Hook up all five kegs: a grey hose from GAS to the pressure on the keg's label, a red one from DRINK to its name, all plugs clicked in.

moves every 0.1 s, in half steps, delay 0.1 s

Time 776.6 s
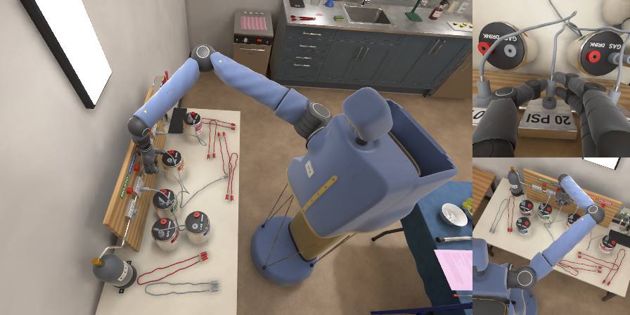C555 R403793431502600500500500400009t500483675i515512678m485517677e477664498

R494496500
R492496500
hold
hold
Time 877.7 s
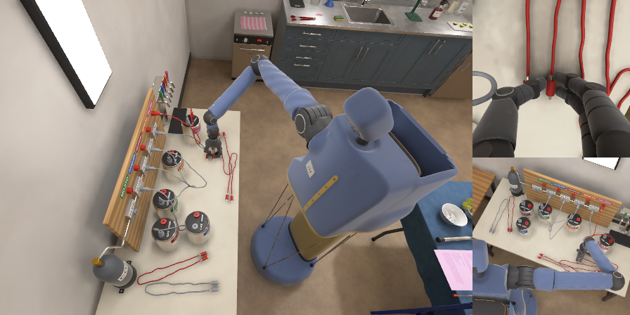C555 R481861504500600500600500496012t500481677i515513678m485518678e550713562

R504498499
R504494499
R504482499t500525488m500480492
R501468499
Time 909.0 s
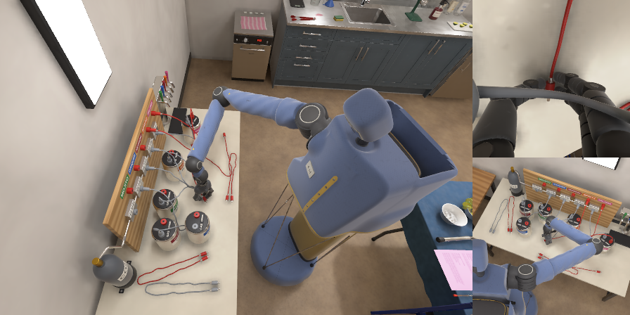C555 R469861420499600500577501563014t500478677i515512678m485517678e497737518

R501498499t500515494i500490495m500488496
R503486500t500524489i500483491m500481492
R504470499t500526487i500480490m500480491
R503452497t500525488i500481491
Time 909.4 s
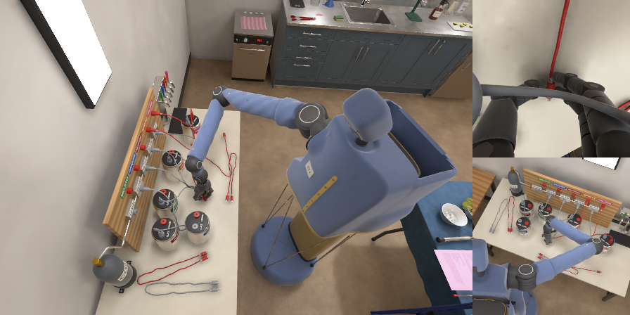C555 R469859420500600499577501563009t500481676i515510678m485515678e497737518

R501444499
R501458499
hold
hold
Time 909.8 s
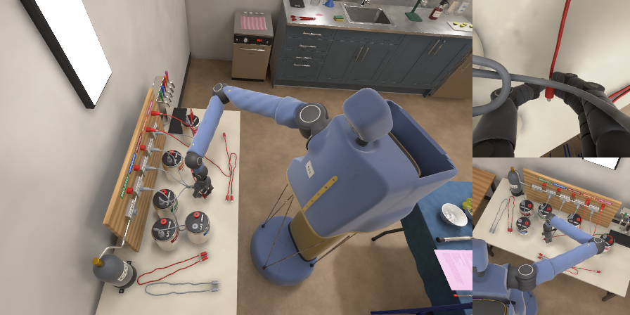C555 R469851420499600499577501563009t500481676i515510678m485515678e497733520

hold
hold
hold
R501496499
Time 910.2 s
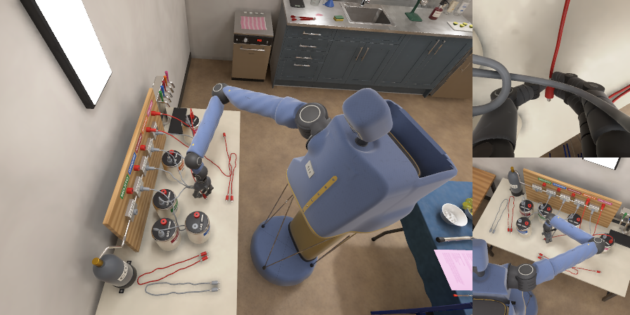C555 R469851420500600499577501563009t500481676i515510678m485515678e497733520

hold
hold
hold
hold
hold
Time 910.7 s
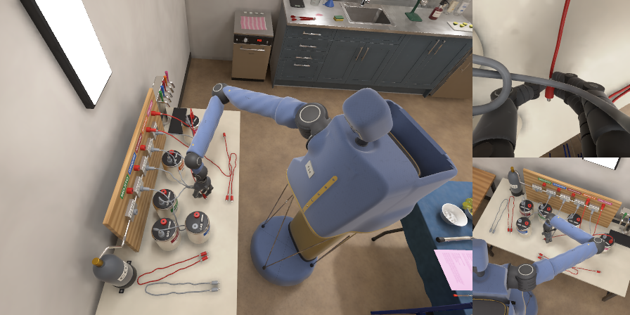C555 R469851420500600499577500563009t500481676i515510678m485515678e497733519

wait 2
R501514499
R501530499
R503534497
R501526499
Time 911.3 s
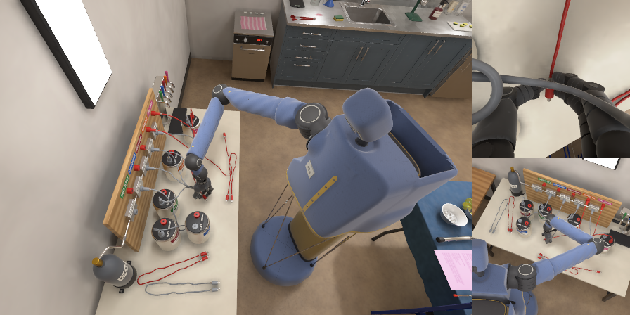C555 R469855420500600500577500563009t500481676i515510678m485515678e497735519

R503518500e500504497
R503512500
R501504499
hold
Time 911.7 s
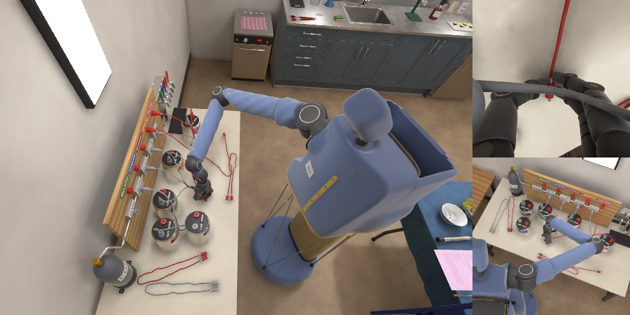C555 R469860420500600500577500563009t500481676i515510678m485515678e496736518

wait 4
R500496500
hold
hold
hold
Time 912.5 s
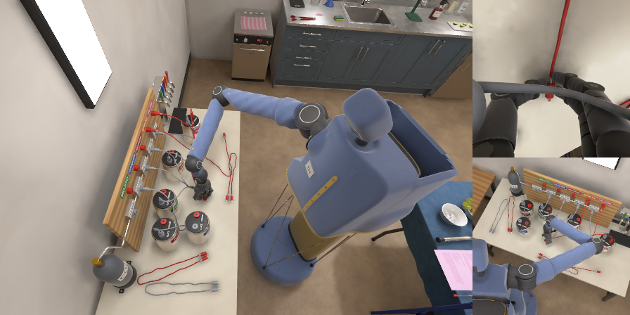C555 R469860420500600500577500564009t500481676i515510678m485515678e497736518

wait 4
Rt500523490i500483492m500482493
Rt500514494i500493496m500491496
Rt500500499i500507499m500503499
Rt500494500i500513500m500509500
Rt500492501i500513501m500508500
Rm500507501
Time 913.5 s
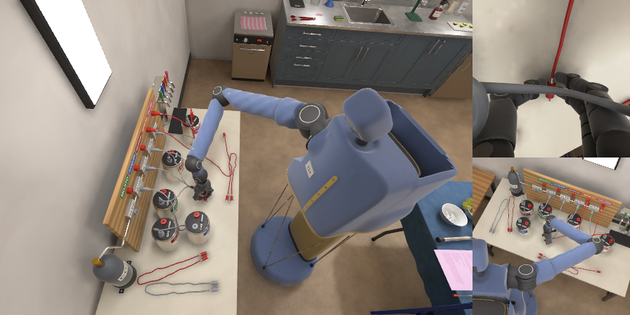C555 R469860420500600500577500564015t500480675i515516677m485519677e497736518

Rt500497501i500503501m500502501
hold
Rt500501500
Rt500501500
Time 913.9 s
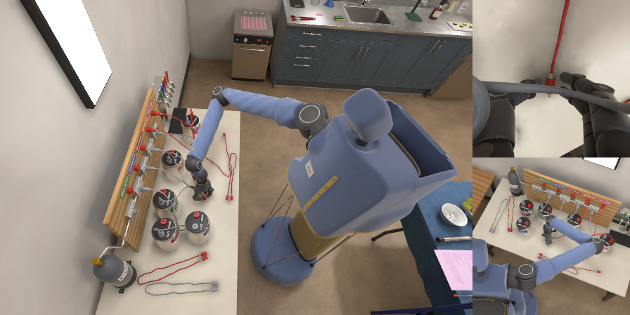C555 R469860420500600500577500564029t500474677i515525678m485525678e497736518

hold
hold
R503498497
R507498493
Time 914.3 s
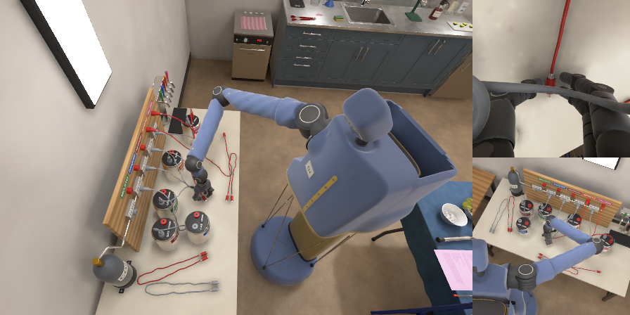C555 R469860420500600500577500564027t500475677i515524678m485524678e497736518

R509500492
R506502494
R504504499
hold
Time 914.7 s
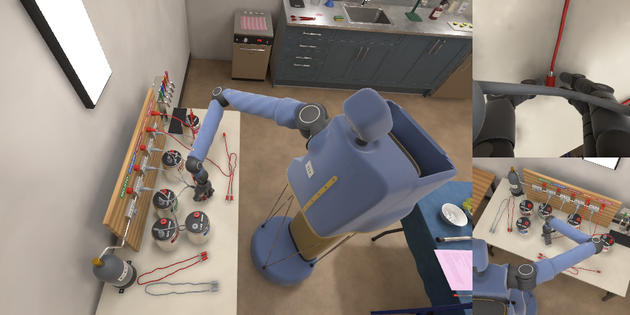C555 R469860419500600500577500564027t500475677i515524678m485524678e496737517

hold
hold
hold
R494496503
R489494508
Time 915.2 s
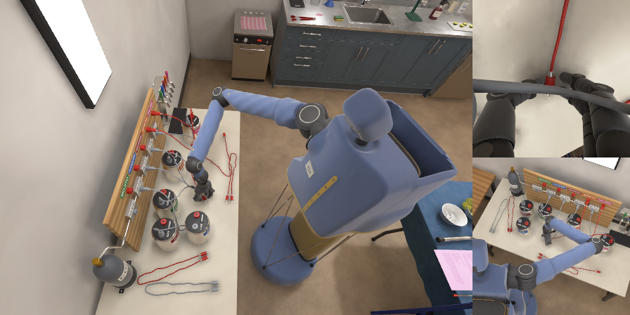C555 R470861419500600500577500564027t500475677i515524678m485524678e496737517

R490496507
R497500503
hold
hold
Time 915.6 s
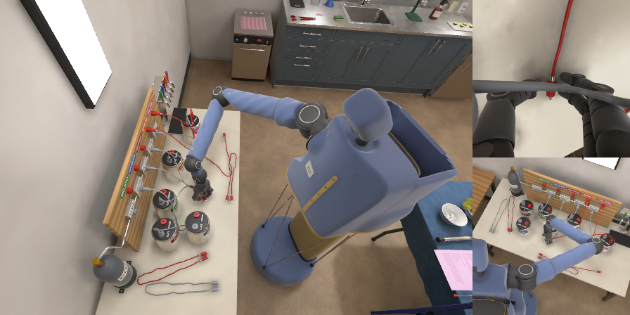C555 R468861420500600500577500564027t500475677i515524678m485524678e497737518

hold
R501500499t500505500i500494500m500494500
hold
R501502499t500505500m500494500
R501504499t500505500i500494500m500494500
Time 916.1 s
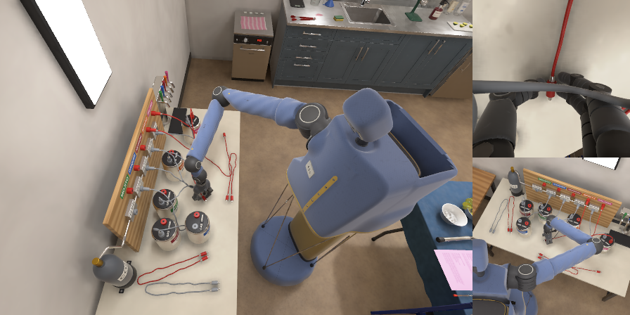C555 R468861420500600500577500564019t500479677i515520678m485520679e497737518

Rt500505500i500494500m500494500
Rt500501500i500494500m500498500
Rt500499500i500494500
Rt500506498i500496498m500494498
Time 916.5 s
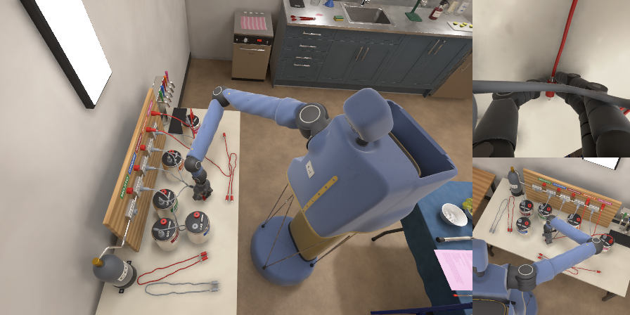C555 R468861420500600500577500564013t500482677i515516679m485518679e496737518

Rt500516493i500489495m500487495
Rt500525489i500483492m500480492
R503502500t500526487i500481491m500478491
R503500500t500525488m500479491
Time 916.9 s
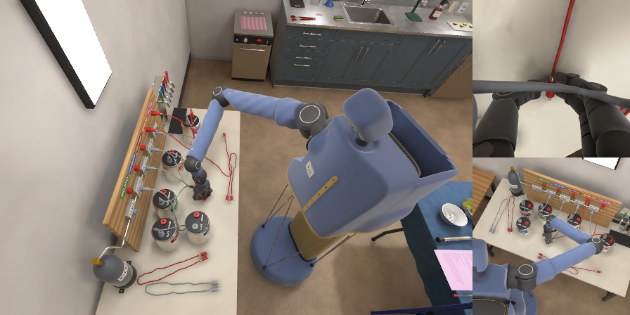C555 R467861420500600500577500564010t500483676i515514678m485517678e496737518

R503498500
R501494499
R501482499
R503468497
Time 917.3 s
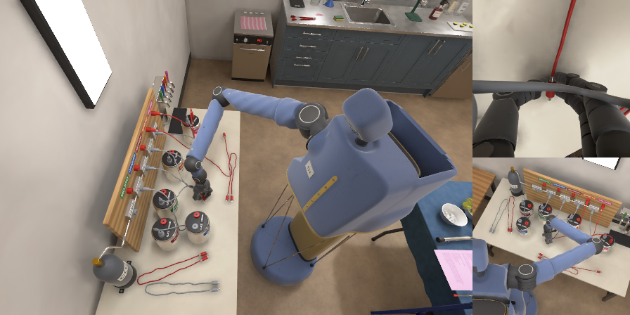C555 R467861420500600500577500564009t500484676i515514678m485517678e497737518

R504452499
R503444500
R501458499
hold
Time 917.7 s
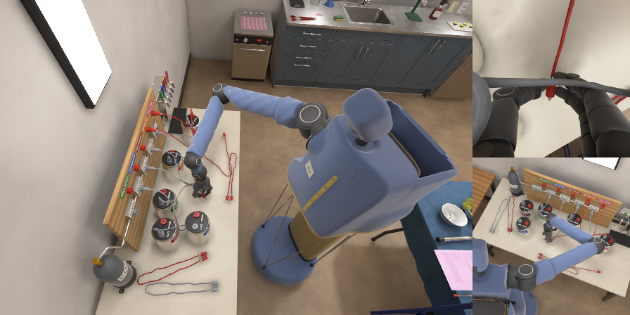C555 R468851420499600499577501563009t500484676i515514678m485517678e497733520

hold
hold
hold
hold
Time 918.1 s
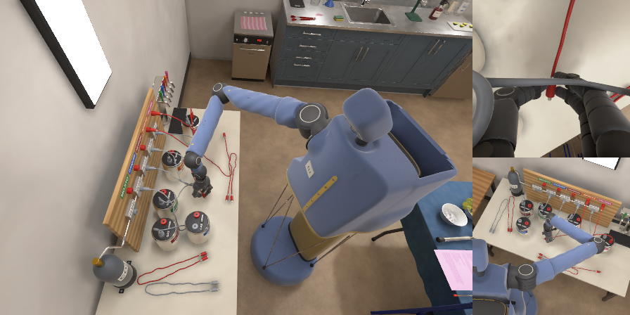C555 R468851420500600500577500563009t500484676i515514678m485517678e496732520

hold
R524494499499520499500
R547490499494540497500
R569482503492556497500
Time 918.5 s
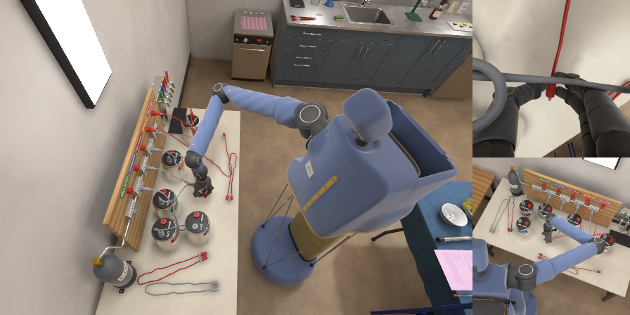C555 R471850420500600499583501556009t500484676i515514678m485517678e497732520

R585474507490566496500
R597462514489574494500e557474565
R601452521487578493500e568462576
R591440534486582494500e582448585
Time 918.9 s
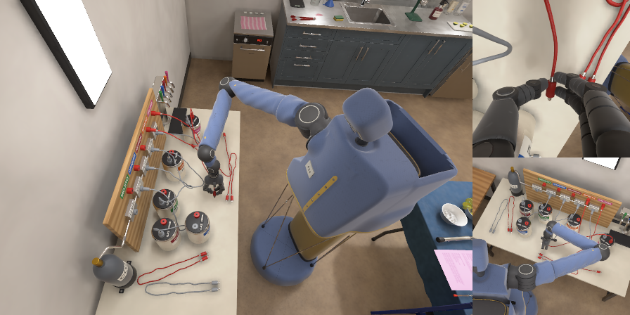C555 R486845422500600492599501516009t500484676i515514678m485517678e506730531

R574430545486584494500e595436592
R551424556485580493500e603414592
R530424563485576493500
R516428565483572494500
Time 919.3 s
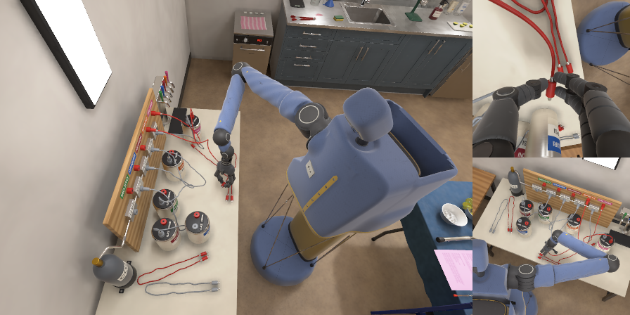C555 R502830433495598481587495452009t500484676i515513678m485517678e524717548

R506434564482566495500
R499442562479562495500
R495448561476562495500
R492454561473562495500
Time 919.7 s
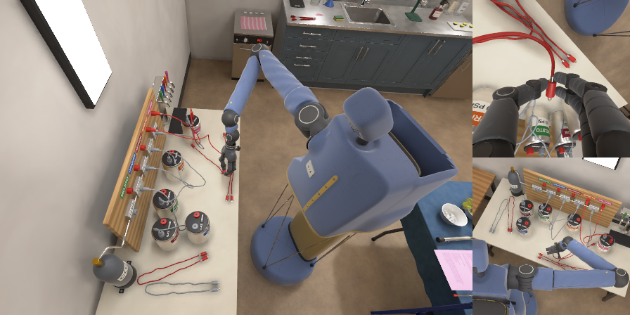C555 R503817446487595472554483417009t500484676i515513678m485517678e548697563

R485460559466564497500
R476464559460566497500
R468468559456564495500e609428512
R460470553453560495500e590450507
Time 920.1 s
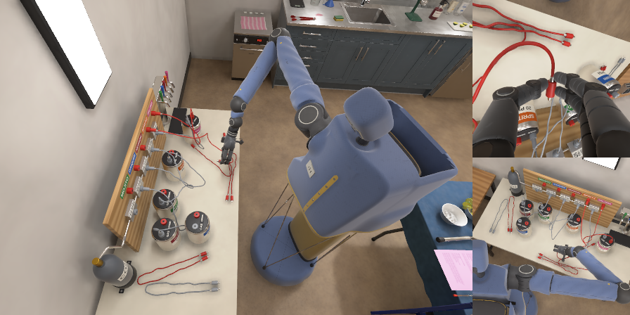C555 R499810457476589460516463408009t500484676i515513678m485517678e573677569

R450470546451556495500
R443468539446554493500
R436468534444552491500
R430470529442548489500
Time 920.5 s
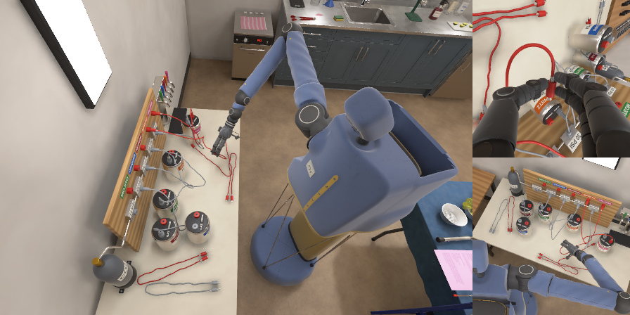C555 R487802468458571443473431433009t500484676i515513678m485517678e587670570

R425472523439546489500
R422474517439544489500
R419476514439544489500e473552504
R418478510439542489500
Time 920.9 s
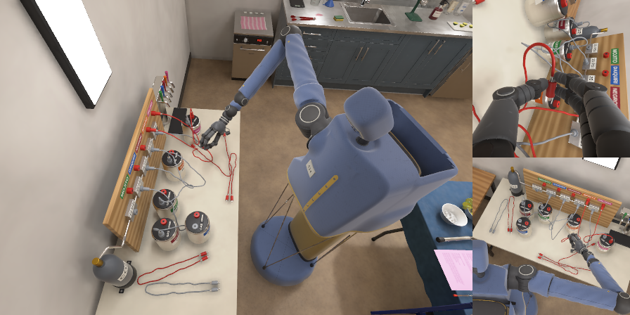C555 R470795473443548434450415481009t500484676i515513678m485517678e587674571

R415482507438542491500
R415488504438542491500
R415494501437542489500
R417500497435542490500
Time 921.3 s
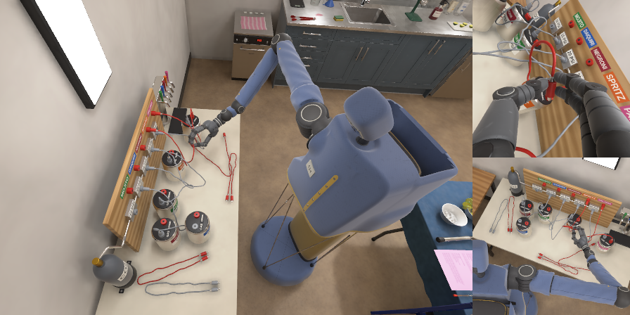C555 R451791475426524437445424535009t500484676i515513678m485517678e577685571

R419508494436540492500
R424514493438540493500
R431522492438542493500
R439528489438542493500
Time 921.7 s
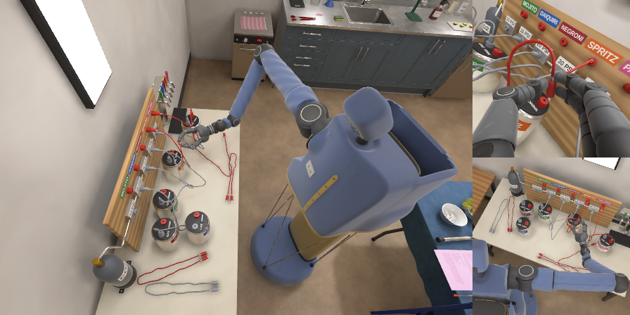C555 R436792475413507451454450573009t500484676i515513678m485517678e555698565

R454532487445536495500
R465530487453530495500
R482518490470520498500
R494508491489510500500
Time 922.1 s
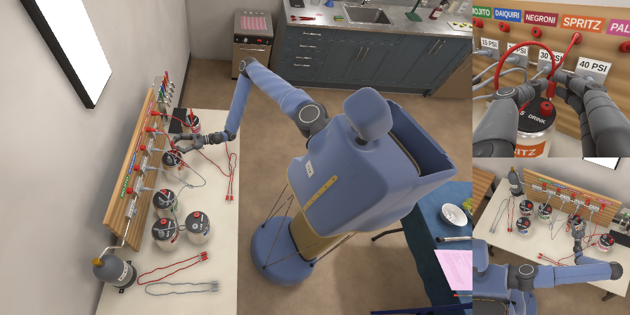C555 R425798475404496473474487596009t500484676i515513678m485517678e535713555

hold
hold
hold
hold
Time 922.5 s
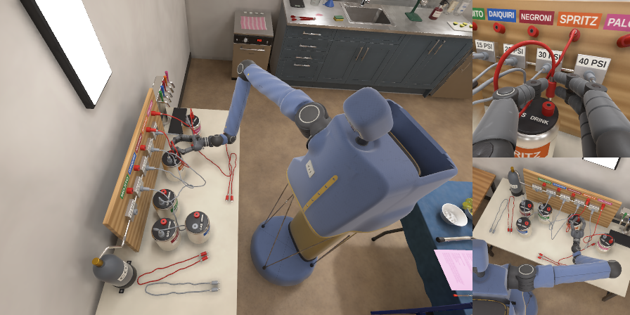C555 R424799474403495477478492597009t500484676i515513678m485517678e532717553

hold
R500496497
hold
hold
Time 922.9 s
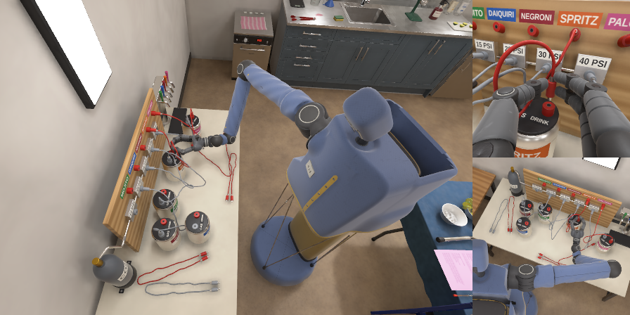C555 R423799474403495477478491597009t500484676i515513678m485517678e532717553

hold
R499506499
R494516500499500501500
R493520498
R494516497
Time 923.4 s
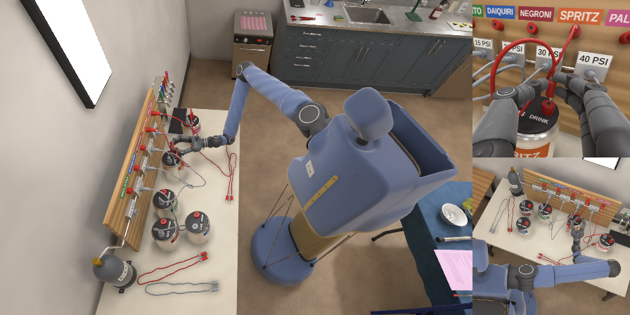C555 R422802474403494477478492597009t500484676i515514678m485517678e531718552

R496508499e501512499
R497504497e507512502
R497504497e506512500
R497504497e501510499
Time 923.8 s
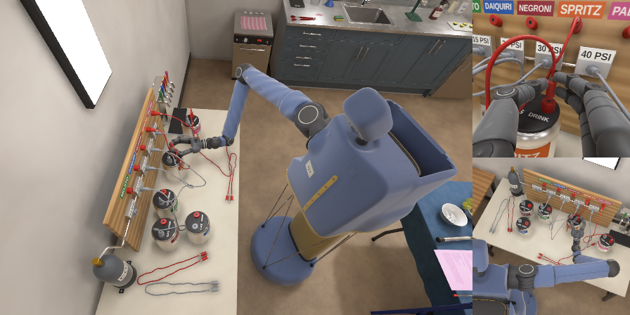C555 R421804474403494477478492597009t500484676i515514678m485517678e530721551

R499506499e500510497
R500504497
R503506497
R503508497
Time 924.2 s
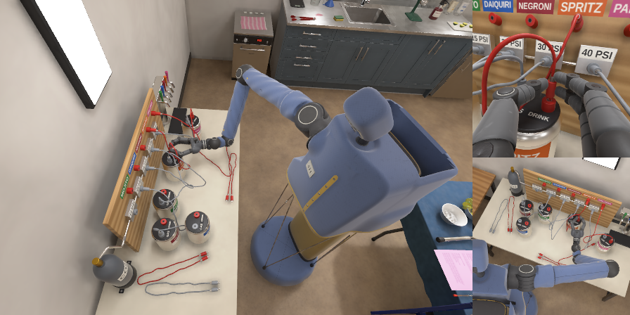C555 R420805473403494478478492597009t500484676i515514678m485517678e531723551

R501508499
hold
hold
R504502499
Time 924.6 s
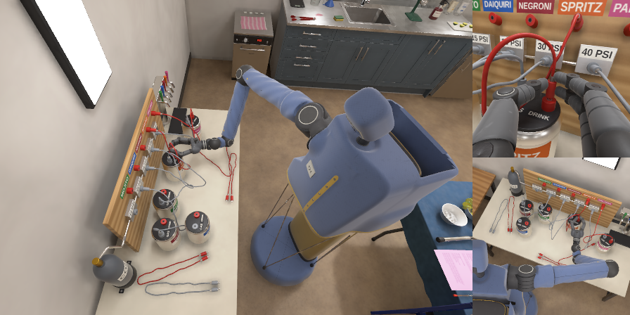C555 R420805473403493478478492597009t500484676i515514678m485517678e530723551

R507500499
R506508497
R504518499
R504524499e501520496
